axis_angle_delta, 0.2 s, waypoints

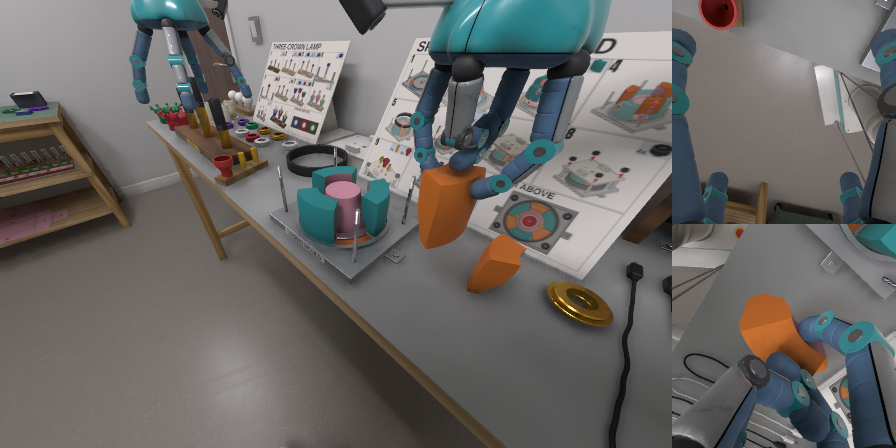R 351 -49 167, 0 0 -100, 75 -67 0, 0, tips 0 22 81, 22 0 124, 0 -5 105, -20 0 123. L 510 308 195, 0 0 -100, 50 -87 0, 126, tips 0 73 123, 73 0 123, 0 -73 123, -73 0 123. Base. Head 11 38. Camera 161 17 251, 77 16 -62, 20 -98 0

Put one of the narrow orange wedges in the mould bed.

right position: 3.3 4.1 1.5; rotation: 0.01 -0.05 -1.00 8.0; thumb: 0.0 0.1 0.1; index: -0.7 0.0 -0.3; middle: 0.0 -0.5 -0.3; ring: 0.8 0.0 -0.3
left position: 0.0 0.0 0.0; thumb: 0.0 0.0 0.0; index: 0.0 0.0 0.0; middle: 0.0 0.0 0.0; ring: 0.0 0.0 0.0
